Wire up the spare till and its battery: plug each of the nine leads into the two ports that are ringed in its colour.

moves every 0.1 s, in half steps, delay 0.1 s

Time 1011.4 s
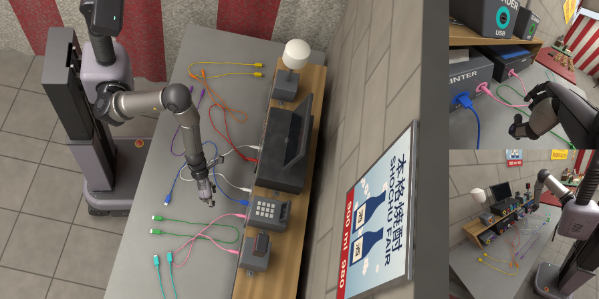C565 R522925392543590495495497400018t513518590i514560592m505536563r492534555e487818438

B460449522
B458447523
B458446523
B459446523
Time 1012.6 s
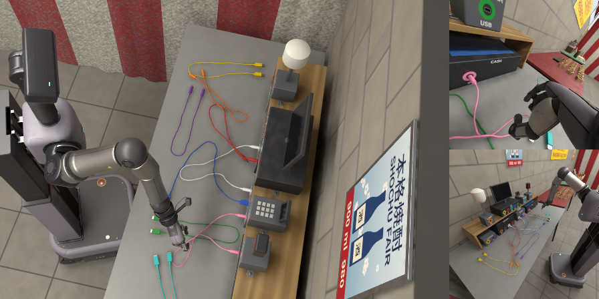C565 R499925353543590503512497401018t513518590i514560592m505536563r492534555e457818391

hold
hold
hold
hold
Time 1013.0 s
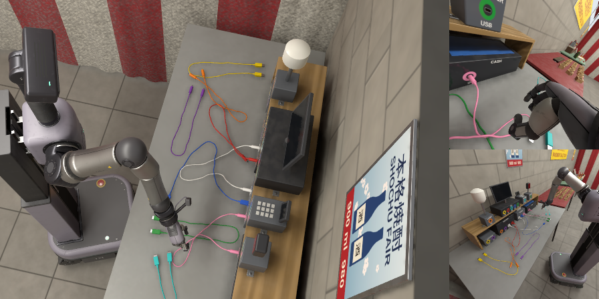C565 R499925353543590502512497401018t513518590i514560592m505536563r492534555e456818390

hold
hold
hold
R491498509499476498500
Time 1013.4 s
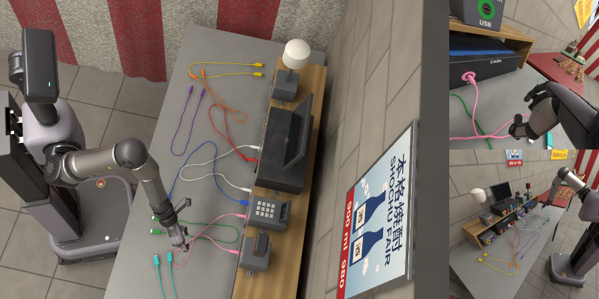C565 R499925352543590503512497401018t513518590i514560592m505536563r492534555e456818390

R482498516499448498500
R472498526496414495500
R465498538495388494500
R459500549493372488500
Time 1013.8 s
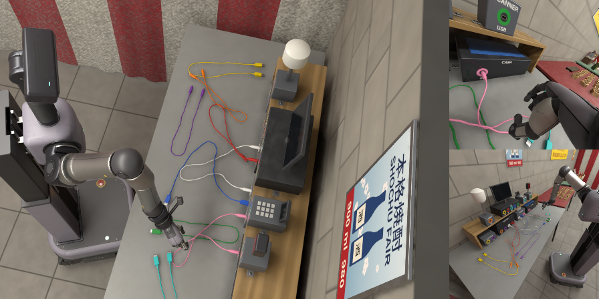C565 R496925355540590516546495411018t513518590i514560592m505536563r492534555e453816375

R456500559491362481500
R453500561494360475500
R453500561496358471500e465536402
R454500559500358473500e483540433
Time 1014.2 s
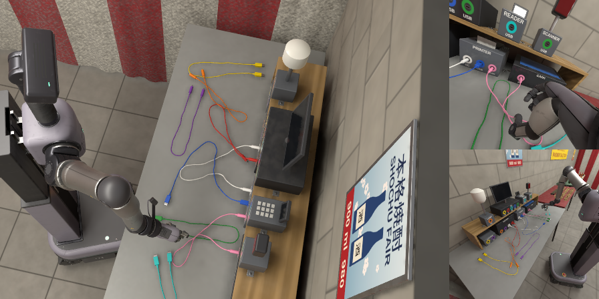C565 R491925363532588536589486456018t513518590i514560592m505536563r492534555e447818360

R453504554501356477500e506542468
R460516547500356493500e538544507
R470530537494356509500
R480540530485358521500
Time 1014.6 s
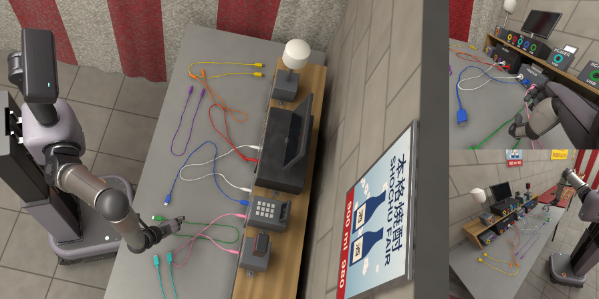C565 R483927373502585552589475537018t513518590i514560592m505536563r492534555e449826354

R484548529478358524500
R484552532472360523500
R483556535471364518500
R480558534478388514500
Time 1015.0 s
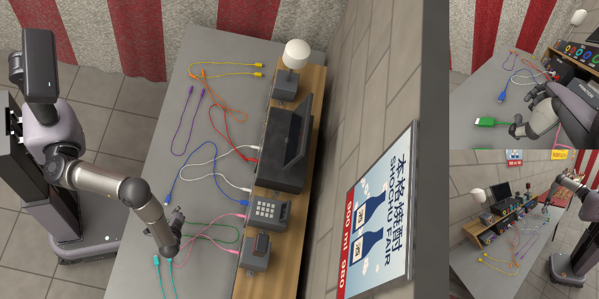C565 R480935377461588525541492591018t513518590i514560592m505536563r492534555e462836370

R481558531484418509500
R484544522491452504500
hold
hold
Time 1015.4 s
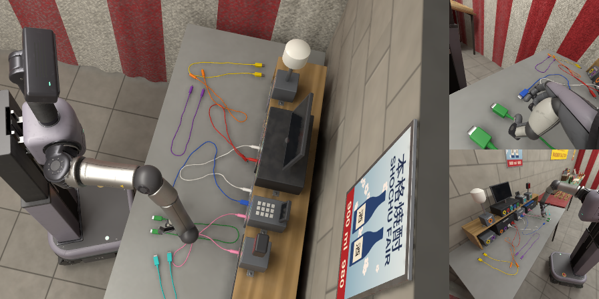C565 R478942380452587504507500600018t513518590i514560592m505536563r492534555e467844379

hold
hold
R485514503503502500500
R472532503504506499500e500518480
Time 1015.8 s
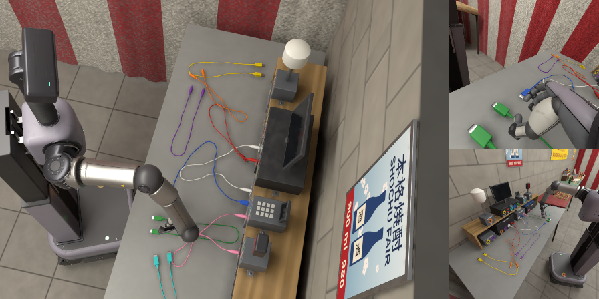C565 R477943380452588503505500600018t513518590i514560592m505536563r492534555e467845381

R461550504506508501500e500528473
R460560502506510501500
R467556502504508499500
R477548502
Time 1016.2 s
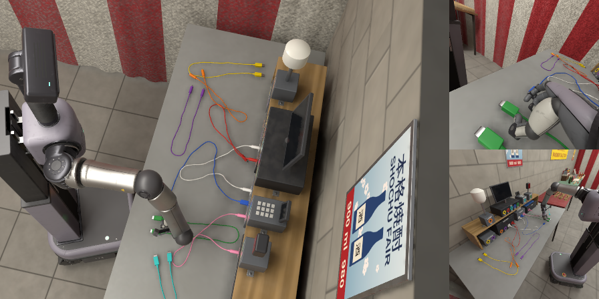C565 R472950380452587507509497600018t513518590i514560592m505536563r492534555e467849378

R486532501
hold
hold
Rt500504501i500496500
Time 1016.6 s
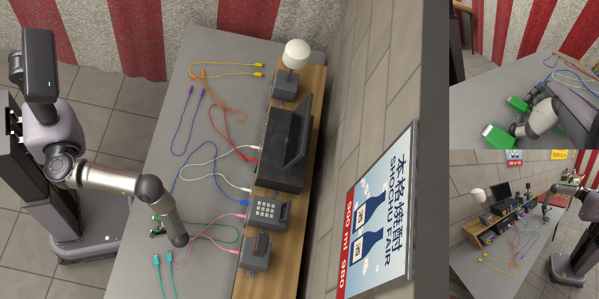C565 R470955380452587508511496599018t514518590i514560592m505536563r492534555e467853376

R497504502i501495500
hold
Rt500503501i501495500
Rt500503501i501495500
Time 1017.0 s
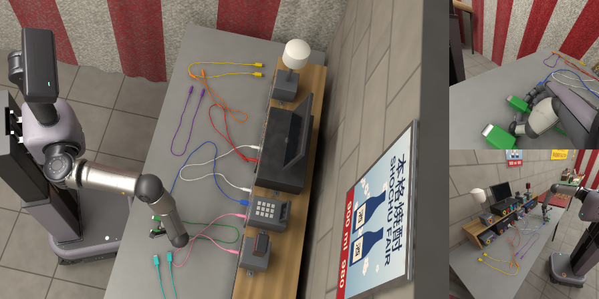C565 R470955380452588508511497599013t515521590i515556592m505536562r492534555e467853376

Ri500495500
Rt499503500i500495500
Rt499504500i500495500
Ri500499500
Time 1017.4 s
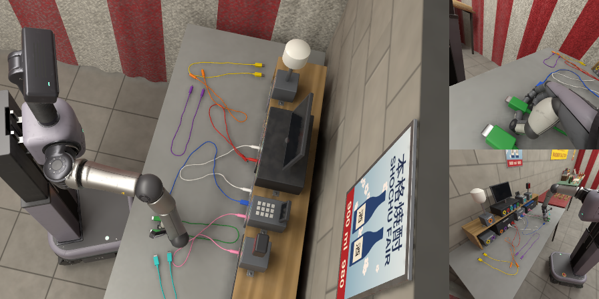C565 R470955380452588508511496599008t516523590i515550592m505536562r492534555e467853376

Rt499502500i501497499
Rt499506498i501493497m500500498r500500498
Rt500509497i502490495m500500497
Rt500510496i502489494r500500497
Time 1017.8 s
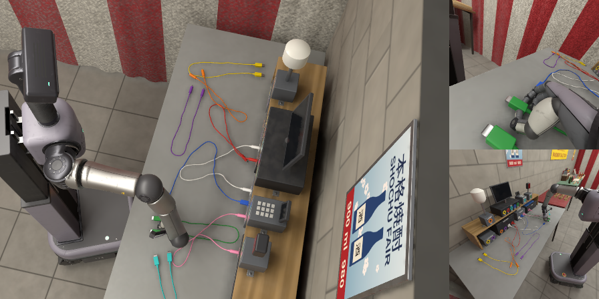C565 R470955380452587508511496599006t516524590i515550592m505536561r492534554e467853376

Rm500500497
Rm500500497r500500498
Rr500500498
hold
Rm500500497r500500498
hold
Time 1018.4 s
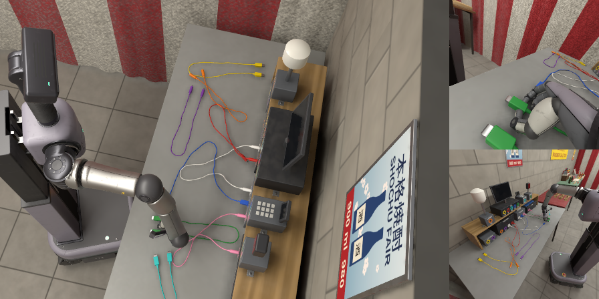C565 R470955380452587508511496599006t516525590i515550592m505536557r492534550e467853376

R498498501t500512495i503487493r500501498
R498480501t501520489i504480486m500501499
R498460501500502500500t502526483i506476480m500501499
R499440498503516500500t502525484i506477481m500501499r500501499
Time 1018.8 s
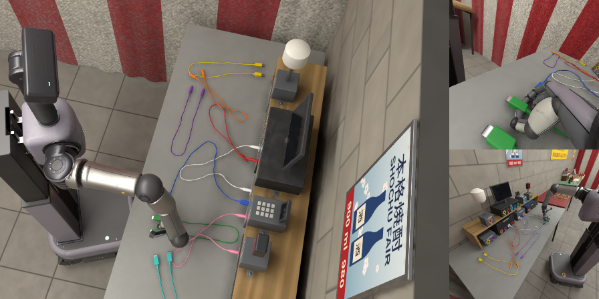C565 R470954380452587508511496599006t516525591i515550592m505537554r492535548e467853376

R499436496506536498500t501522487i505479485m500501498r500501498
R502448489509564496500t501518490i504482488
R504468485515588494500t500513493i503485491m500501498e462458407
R504482482517604490500m500500499r500501499e448468384
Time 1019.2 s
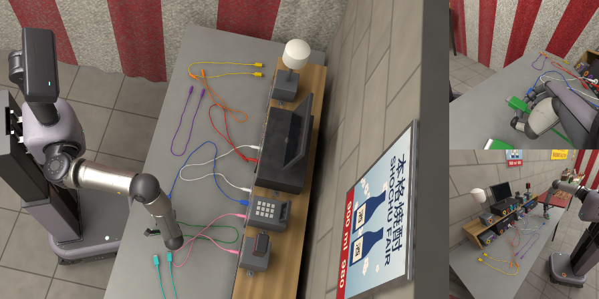C565 R471945380457588521531493595006t516525591i515550593m505538552r492536547e465844373

R504490482519612489500e436478376
R501492484518614484500
R499492486517616485500
R499492488512616489500
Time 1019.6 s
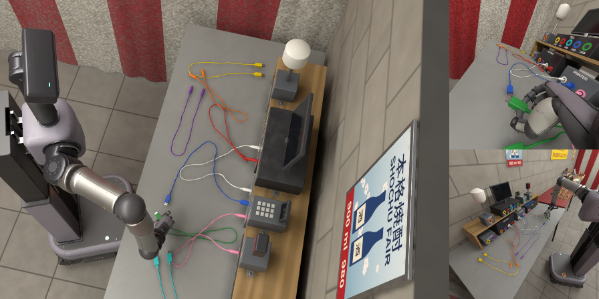C565 R472944378484586548578481560006t516525591i515550593m505538552r492537546e456840355

R502492489506616495500
R505492489502616506500
R506492488500616517500
R508492487500616524500
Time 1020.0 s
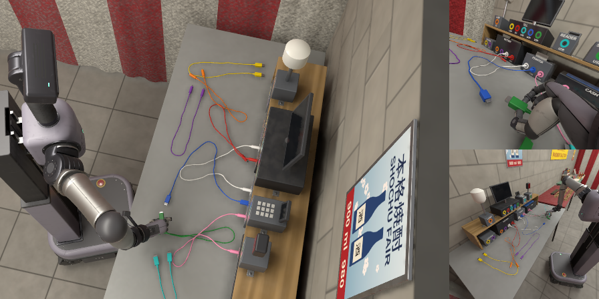C565 R475942376521584549597478495006t516525591i515550593m505538552r492537546e443839339

R508494487504616526500t500515492i503484490m500500501r500500501
R511494487507616527500t501518490i504482487
R512494486510616525500t501520488i504480485
R509494489513616521500t502523486i505478483
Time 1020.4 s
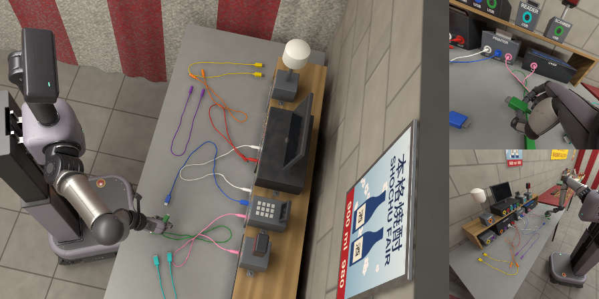C565 R478941373536586535578492438006t516525591i515550593m505538552r492537547e442841338

R505494489512618516500t502525484i506476480e522536506
R501494492511618512500t503527482i506474478e534538520
R501490492509618509500t503527481
R518470484506612505500
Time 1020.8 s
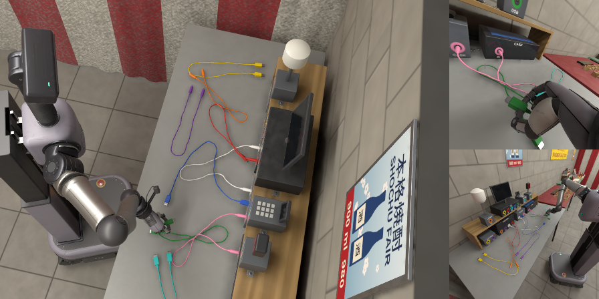C565 R479940371545587517534501406006t516525591i515550593m505538552r492537547e444845339

R536448474504600502500
R557418459503570500500
R570398447503540500500
R580384439e433474449
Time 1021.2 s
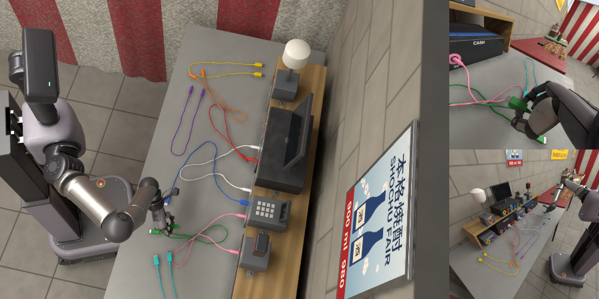C565 R485932366548588496485503401006t516526591i515550593m505538552r492537547e447846342

R583378434t502523485i506476481e433480452
R586376435500502500500t501519488i504479485m500500499r500500499e442486461
R588376434t500515492i503483489
R593388434t500513493i503485490
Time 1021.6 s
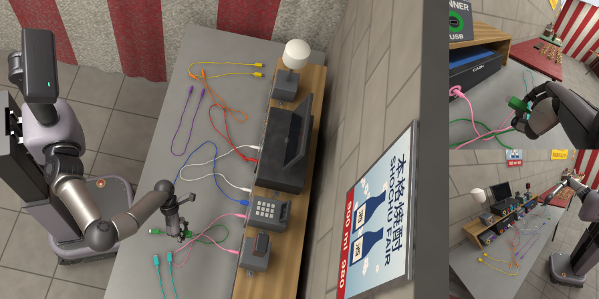C565 R498914355547588494481504402006t516526591i515550593m505538552r492537546e437841334

R600404437
R603434445
R600462454t501516491i503483488m500500501r500500501
R593484464t502519489i504480486
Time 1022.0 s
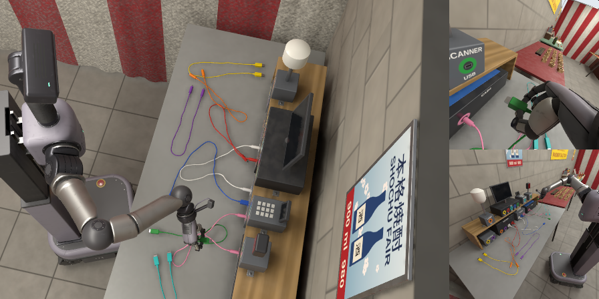C565 R514900345547588494480504402006t515525591i516550593m505538552r492537546e435838334

R579496472t502521487i504478483
R554498483t503524485i506477481
Rt503526483i506475479
Rt502522486i505478482
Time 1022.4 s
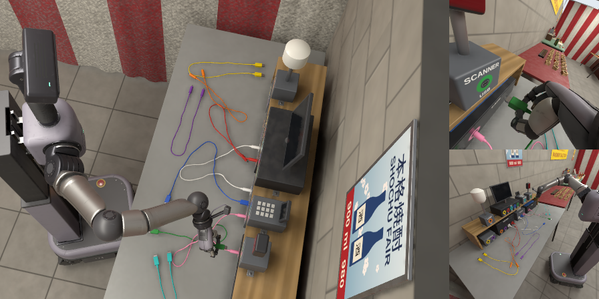C565 R525899340547588494481504402006t516525591i515550593m505538552r492537547e442836340

Rt501518489i504481486m500500499r500500499
Rt500514492i503485490
Rt500513493i503485491
R501498502i503485490
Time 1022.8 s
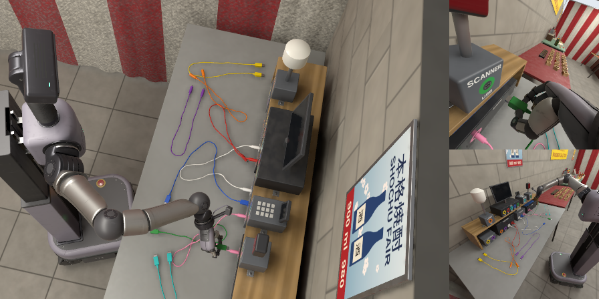C565 R526899340547588494481504402006t516525591i515550593m505538552r492537546e443836341

R516498495497500502500
R534498492494500502500
R547498490492500503500t500514492m500500501r500500501
R550498491492500503500
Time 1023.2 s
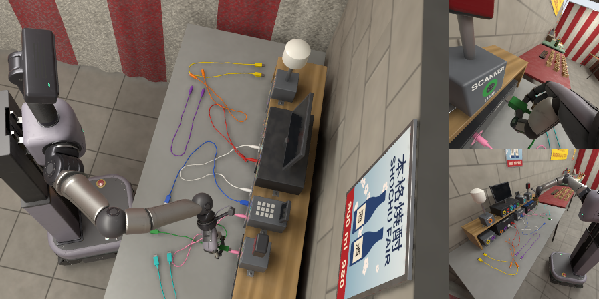C565 R529899339546588493481502402006t516525591i515550593m505538552r492537546e445836343

R538496495
R520496497
hold
hold
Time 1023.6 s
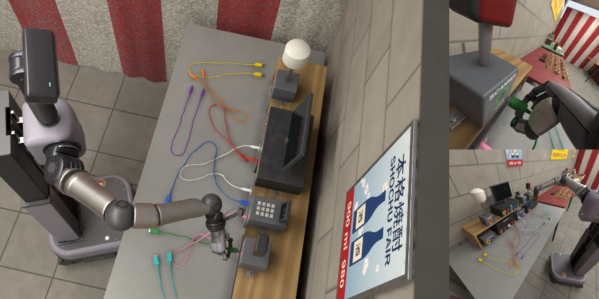C565 R535899337545589490481499402006t516525591i515550593m505538552r492537547e450836348

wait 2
R507498500496498498500
R514496499493496498500
R519496499
R517496500496498498500
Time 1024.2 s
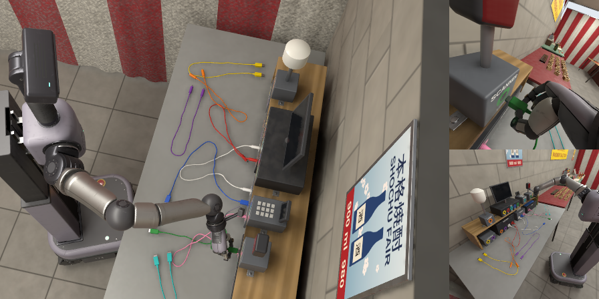C565 R537899337546588489482498402006t516525591i515550593m505538552r492537547e451837349

hold
R507496502499500498500t501516492i504483489
Rt502518490i504481486
Rt503521488i505479484
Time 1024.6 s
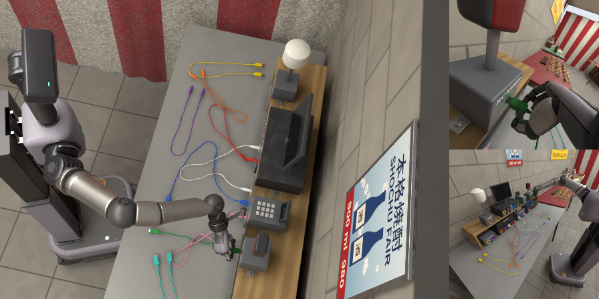C565 R538899337546588488482496402006t515525591i515550593m505538552r492537547e452837350

Rt504524485i506477481
Rt504526483i506475479
Rt504528480i507474476
hold
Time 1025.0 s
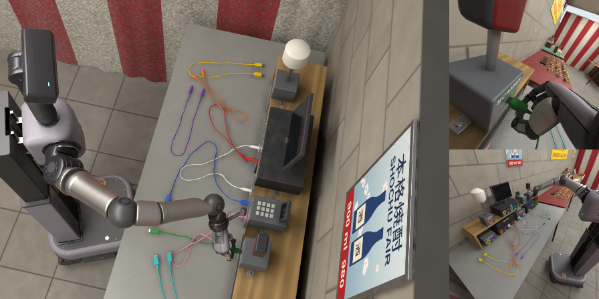C565 R538899337546588488482496402006t515525591i515550593m505538552r492537547e452837351

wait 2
R505498504
R508498504
R508498504509500499500
R510498503515500497500
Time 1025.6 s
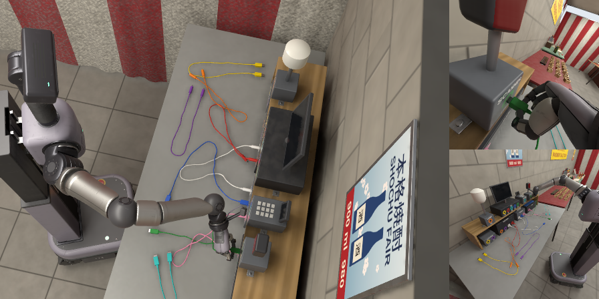C565 R538899337546588489482497402006t514526591i515551593m505538552r492537547e452837351

R510498503515500497500
hold
R510498503496498501500
R509498506484498502500
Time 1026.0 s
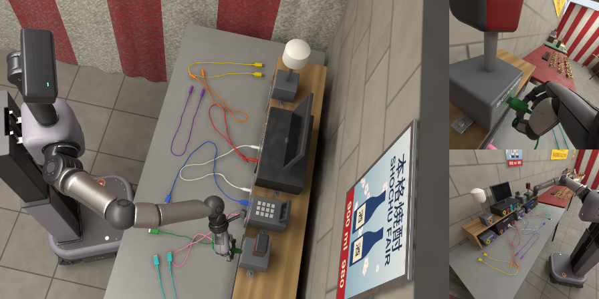C565 R538899337548588494481503402006t514526591i515551593m505538552r492537547e452838349

R509498506476498505500
R509498506475500503500
R509498506481500504500
hold
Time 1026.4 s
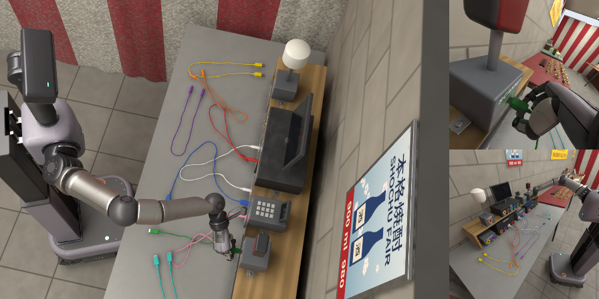C565 R538899337545587483482491402006t514527591i515551593m505538552r492537547e454837353

R508498504503498498500
R508498504515498497500
hold
hold
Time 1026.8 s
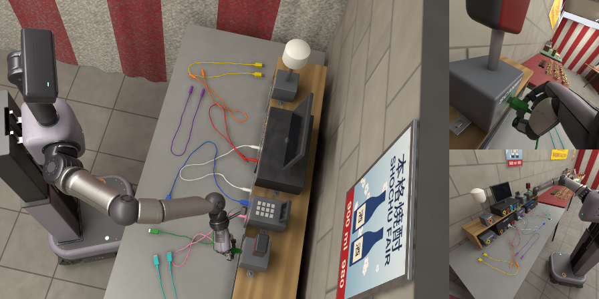C565 R538899337546588485482493402006t514527591i515551593m505538552r492537547e454837352

hold
hold
R510496507
R511496509502500499500
R511496509510500497500
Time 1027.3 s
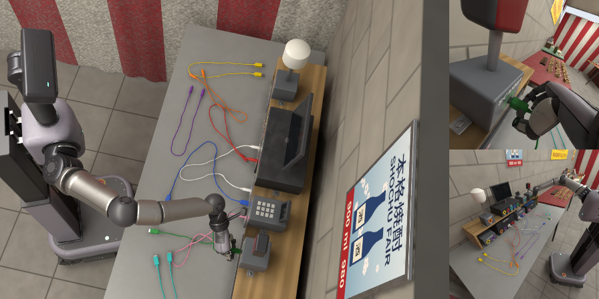C565 R538899337546588487482496402006t514527591i515551593m505538552r492537547e453837351

R513496508516498495500t506526481i508472475
R512496506515498497500
R511496505
R511498505496498501500
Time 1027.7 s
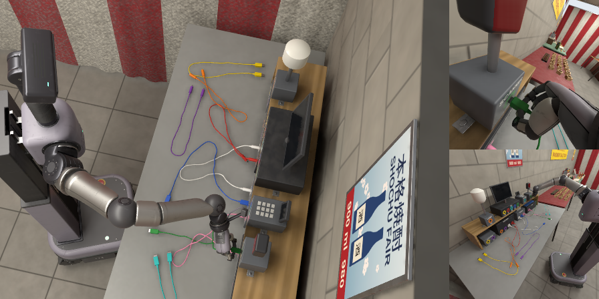C565 R539898337547588493481502402006t514527591i515551593m505538552r492537547e452837350

R512498506484500502500
R512498506476500505500
R512498506475500503500
R511498505482498503500
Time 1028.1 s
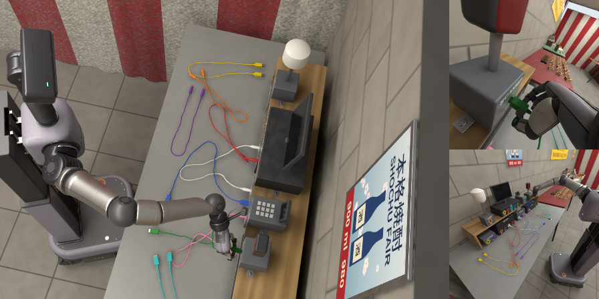C565 R539898338546588487481495402006t515527591i515551593m505538552r492537547e454837353

hold
R507500502503498500500
R507498502513500498500
R507498502515500497500
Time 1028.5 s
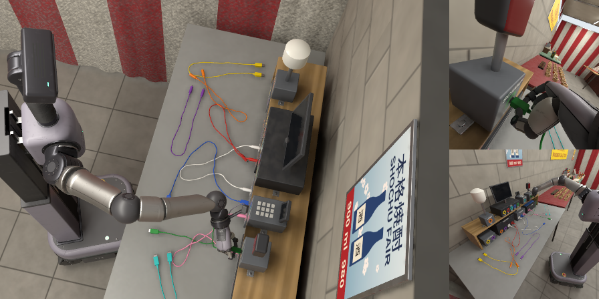C565 R539898337545587482482490402005t517527591i515551593m505538552r492537547e455837354

hold
hold
hold
hold
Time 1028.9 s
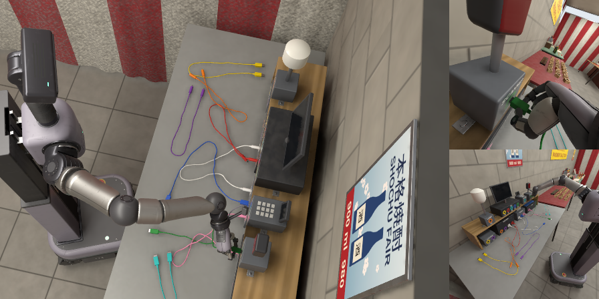C565 R539898337546588487481496402006t517526591i515551592m505538552r492537547e454837352

R512498503
R518498504
R524498505
R528498507
R526500506t502527480i507473477
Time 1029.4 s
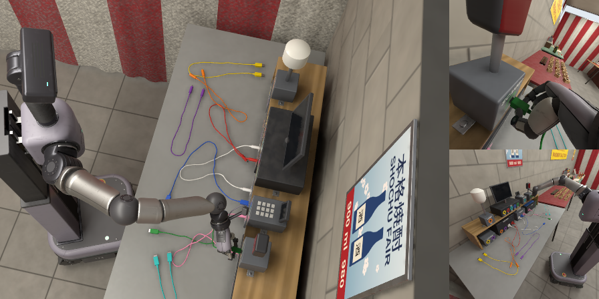C565 R540898337547588487481496402006t517527591i515551592m505538552r492537547e454838353

hold
hold
hold
Rt504525481i507471476
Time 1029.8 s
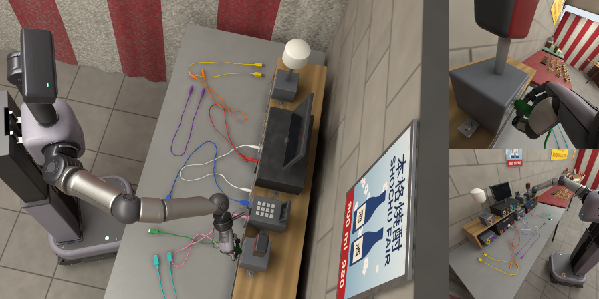C565 R542898337547588488481496402005t515528590i515552593m505538552r492537547e455838354

hold
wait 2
R504498505t504524483i507472478
R498498501t503517490i505478486
Rt501506497i502492497
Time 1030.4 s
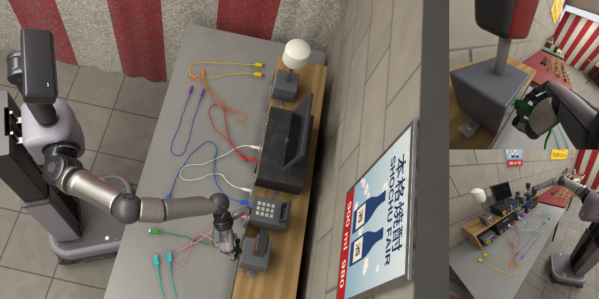C565 R542898337547588488481496402005t515528590i515552593m505538552r492537547e455838354

R498498501t500499500i500501500
Rt500498500i500503500
Rt500497500i499504500
Rt500496500i499504500
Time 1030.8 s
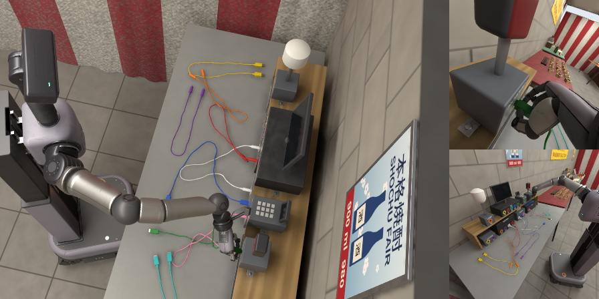C565 R542898337547588488482496402008t515526591i515554593m505538552r492537547e455838353

Rt499493501i499507499m500499504r500498504
Rt499494500i499504499m500498506r500497505
Ri500502499m500499507r500498505
Rt500499499m500500506r500499505
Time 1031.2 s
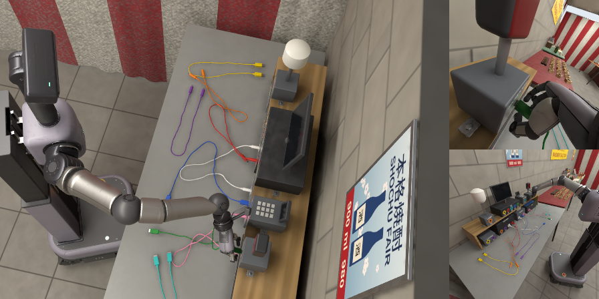C565 R542898337547588488482496402017t514519591i514560592m505536557r492534551e455838353

R496498501
R486500501r500500503
R476502500m500500501
R468502501
